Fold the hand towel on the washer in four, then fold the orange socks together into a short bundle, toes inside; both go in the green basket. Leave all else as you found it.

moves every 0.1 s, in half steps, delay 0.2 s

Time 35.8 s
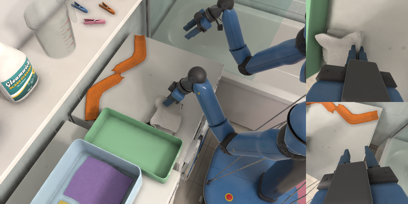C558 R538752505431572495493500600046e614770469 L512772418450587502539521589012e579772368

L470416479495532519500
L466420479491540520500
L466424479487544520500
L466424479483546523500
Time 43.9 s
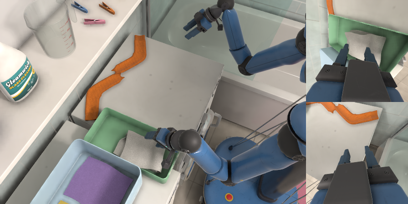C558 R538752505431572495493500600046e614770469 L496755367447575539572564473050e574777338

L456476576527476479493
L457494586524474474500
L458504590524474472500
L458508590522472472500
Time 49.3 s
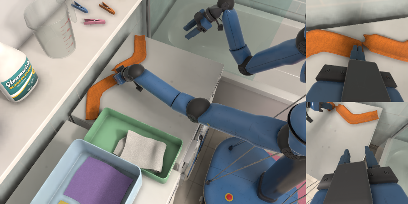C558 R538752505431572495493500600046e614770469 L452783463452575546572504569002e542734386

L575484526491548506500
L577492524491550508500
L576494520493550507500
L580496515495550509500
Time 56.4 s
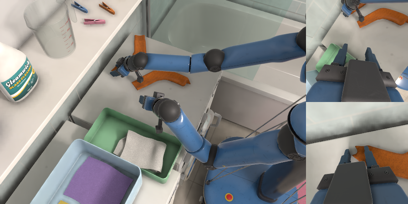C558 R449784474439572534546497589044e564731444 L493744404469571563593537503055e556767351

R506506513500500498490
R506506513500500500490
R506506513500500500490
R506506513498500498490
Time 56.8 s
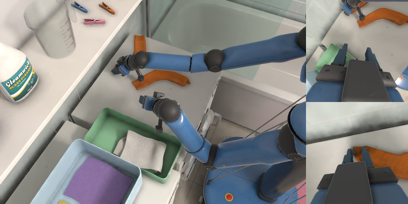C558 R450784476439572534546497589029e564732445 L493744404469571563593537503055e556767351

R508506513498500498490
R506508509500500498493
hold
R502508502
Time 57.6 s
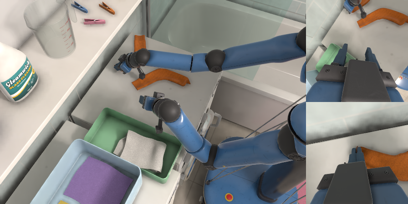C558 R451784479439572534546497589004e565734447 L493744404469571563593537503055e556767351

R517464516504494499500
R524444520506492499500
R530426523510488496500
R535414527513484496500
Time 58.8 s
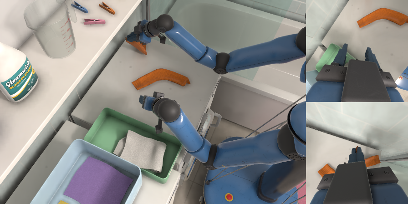C558 R471740488429565527500461592004e576748454 L493744404469571563593537503055e556767351

R521458470528458510500
R519460465529458514500
R518462463527458514500
R519462465527458514500
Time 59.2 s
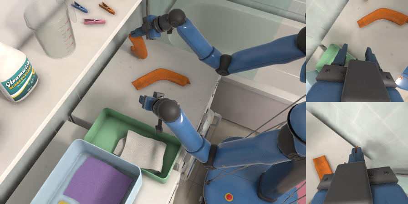C558 R476731483419556517479444580004e580751455 L493744404469571563593537503055e556767351

R521464464529458514500
R520464462526456512500
R517468465522456513500
R511470468520456513500
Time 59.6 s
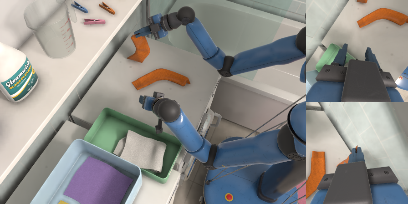C558 R480723475411545500463426556004e584755456 L493744404469571563593537503055e556767351

R503476469514452512500
R497480472510450511500
R494484475506450509500
R492486475503448508500
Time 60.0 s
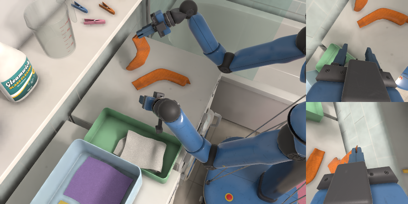C558 R481717468411538474455416530004e584754460 L493744404469571563593537503055e556767351

R492486477501448508500
R495488479502450510500
R497488482502456510500
R497488484501462506500
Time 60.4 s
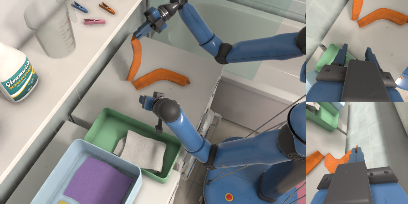C558 R480714462426534443453413510004e580746467 L493744404469571563593537503055e556767351

R498492488501474504500
R501496492501484504500
R501498496500492502500
hold
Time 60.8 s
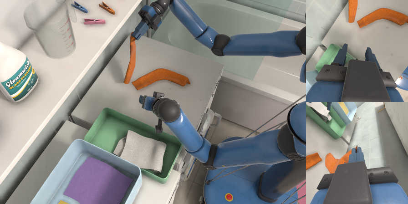C558 R479713459440531426456410498004e575736471 L493744404469571563593537503055e556767351

hold
hold
hold
hold
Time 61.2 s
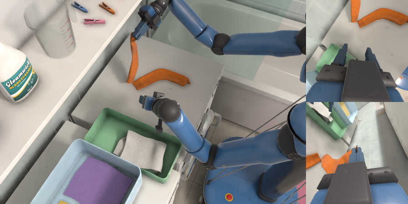C558 R479712459442531425457410496004e574735472 L493744404469571563593537503055e556767351

hold
R508504501502500498500
R518512499501500496500
R532522497501500494500
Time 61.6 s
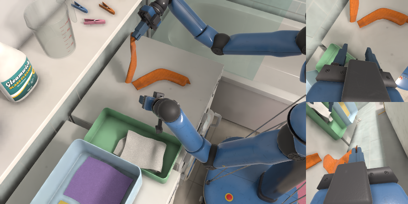C558 R479712459442531425456410496004e574735472 L493744404469571563593537503055e556767351

R544532495501500492500
R552542494500502490500
R556548495502502486500
R558554495501502484500
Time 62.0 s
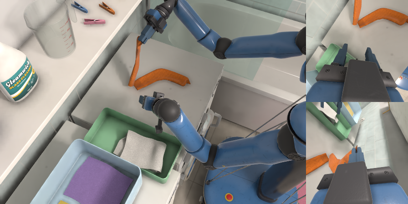C558 R487718458443535425451413496004e578741471 L493744404469571563593537503055e556767351

R558558495501504482500
R556564495501504480500
R556566495500502478500
R558568495500502478500
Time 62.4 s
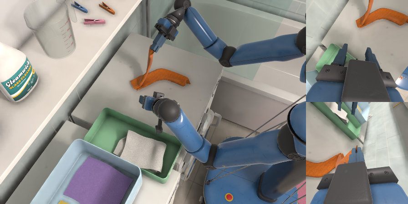C558 R500731457446543428440420497004e586752468 L493744404469571563593537503055e556767351

R558568497500504478500
R558568497500504478500
R558568495500502478500
R558570495503502481500
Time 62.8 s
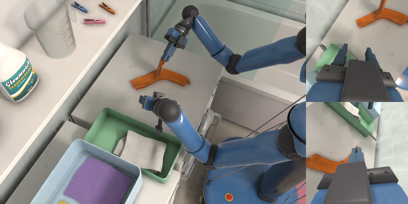C558 R512746456452551429428431499004e595761465 L493744404469571563593537503055e556767351

R558570497506502485500
R558566497506504487500
R556564497506504489500
R552560496505504491500
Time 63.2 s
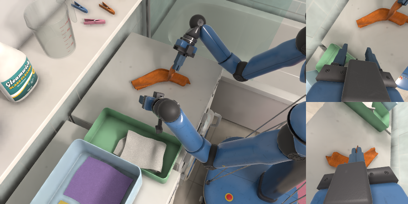C558 R527763455457560432419442500004e608771458 L493744404469571563593537503055e556767351

R546550495503506491500
R538542496501506492500
R532534497499506492500
R524524498499504492500
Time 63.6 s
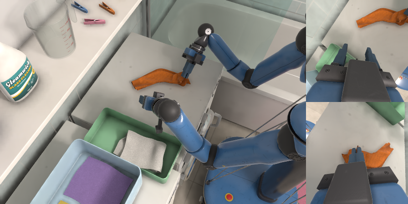C558 R536774454459564435415447502004e617776454 L493744404469571563593537503055e556767351

R516516499
R508508499500500498500
hold
hold
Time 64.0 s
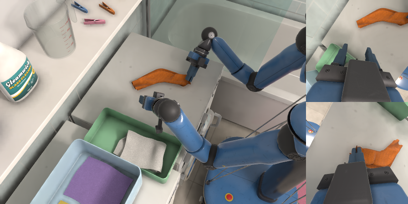C558 R541779454460565435413450504004e622778451 L493744404469571563593537503055e556767351

hold
R500498500500500500524
hold
R500500500
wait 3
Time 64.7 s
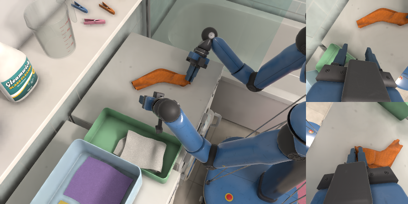C558 R541779454460565435413451504018e622778451 L493744404469571563593537503055e556767351

R500498500502502502500
R504498499509502509500
R506496497516504514511
R507494495508510499500
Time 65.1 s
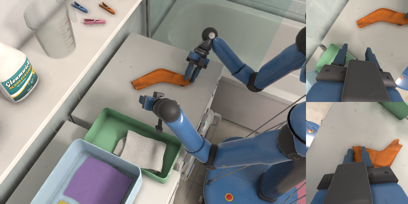C558 R541779454458565437414449504028e622778450 L493744404469571563593537503055e556767351

R505492495497516482525
R496494501490520475500
R488496504486526474521
R487496504484530474500
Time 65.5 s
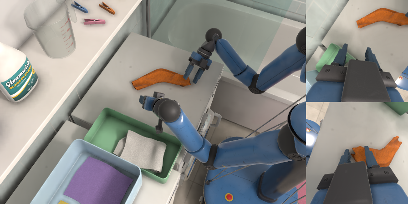C558 R542778453456570443412453510052e624779448 L493744404469571563593537503055e556767351

R487494504486530478500
R488494504491524483500
R492496503494516487500
R496500503497508492500
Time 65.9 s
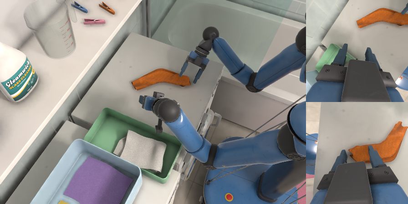C558 R539777454457571445410472534066e621778450 L493744404469571563593537503055e556767351

R500500500
hold
hold
R500506498498500498500
R498514498495500495500
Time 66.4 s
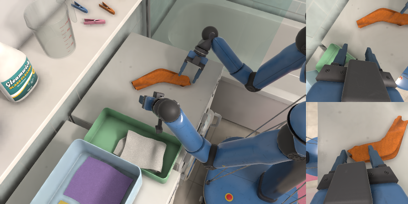C558 R538777454457572445411477539066e620777450 L493744404469571563593537503055e556767351

R497524496494500489500
R497528494492500487500
R497524494494500489500
R497516496497500492500
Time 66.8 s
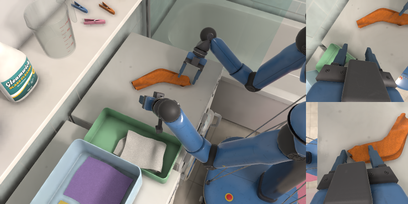C558 R538780454460572443410482540066e620777450 L493744404469571563593537503055e556767351

hold
R500504500
hold
hold
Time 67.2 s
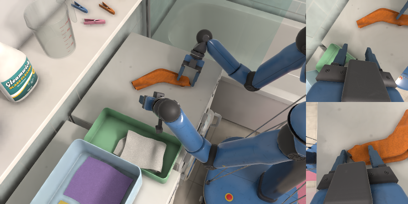C558 R537783453465572441409489540066e619777451 L493744404469571563593538503055e556767351

R498504500500500500490
R492504503500500500490
R487504506500500502490
R485504507
R485504507502502500490
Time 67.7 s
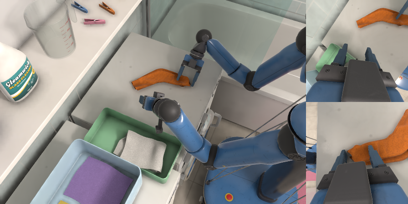C558 R537783453465572440409489540066e618777451 L493744404469571563593537503055e556767351

R485502507502502500490
R485502507500500502490
R485502505500500502490
R485502505500500500490
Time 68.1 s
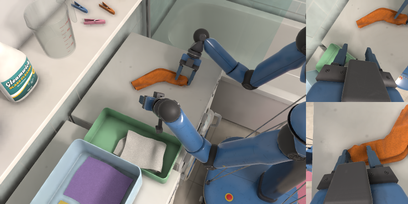C558 R533783455465572441409490541056e616776452 L493744404469571563593537503055e556767351

R487502506502500500490
R489502506502500502490
R494500503500500502490
R500500500500500500490
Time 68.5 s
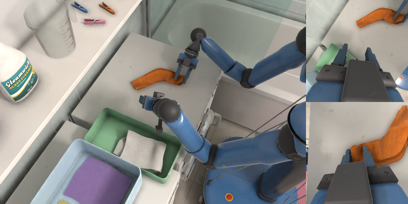C558 R530783456465572440409489541036e613774454 L493744404469571563593537503055e556767351

R500500500500500500490
R500500500500500500490
R500500500500500500492
R500500500500500500494
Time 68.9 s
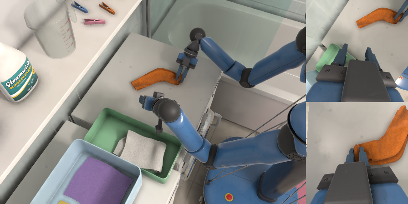C558 R529784456465572440409489541016e613774454 L493744404469571563593537503055e556767351

hold
hold
R500494500505500507500
R496484501508500513500
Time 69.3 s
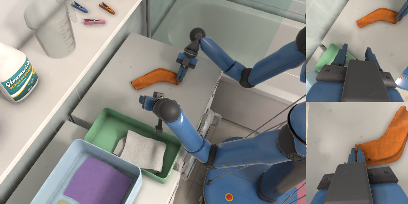C558 R529783456464572440409489541007e613774454 L493744404469571563593537503055e556767351

R488470502506498509500
R481460505504496501500
R471458511502496498500
R462462514500496498500
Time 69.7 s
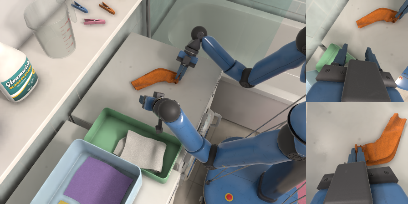C558 R528779457461572443410482539007e613774454 L493744404469571563593537503055e556767351

R456470515500494498500
R450480516499494496500
R450492516498496490500
R452506516495496483500
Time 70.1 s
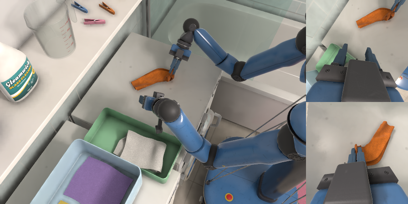C558 R519771460464573442408483535007e602768459 L493744404469571563593537503055e556767351

R458518515491496479500
R468526513491496479500
R481524507493498481500
R490516504493498483500
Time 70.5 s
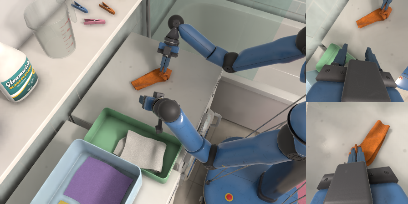C558 R509774463477574436405498533006e590758464 L493744404469571563593537503055e556767351

R496508501
R500502500
hold
hold
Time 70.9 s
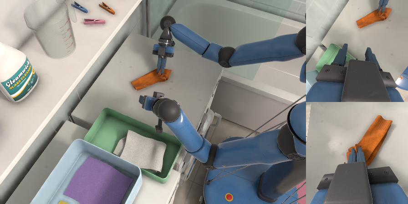C558 R507777464485573433405509531006e585751467 L493744404469571563593537503055e556767351

R500498500500500500521
hold
hold
hold
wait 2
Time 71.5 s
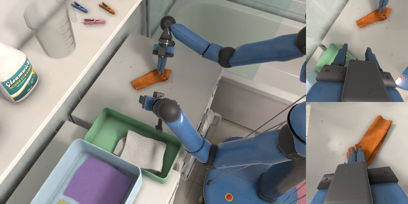C558 R507777464485573433405508531018e585751467 L493744404469571563593537503055e556767351

R500500500
R494498501
R488492502
R480482501500500502500 L501502504500498500500
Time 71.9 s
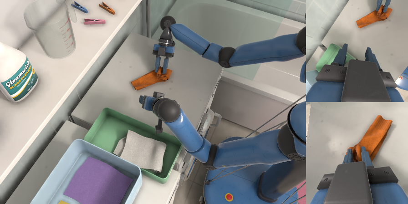C558 R507777464485573433405508531027e585751467 L493744404469571563593537503055e556767351

R474470502503502506514 L498504511502496498503
R481456505506502509500 L494508523503492493500
R492446511506506509540 L489514534504488489500
R508448525504516510500 L484518549506480487500
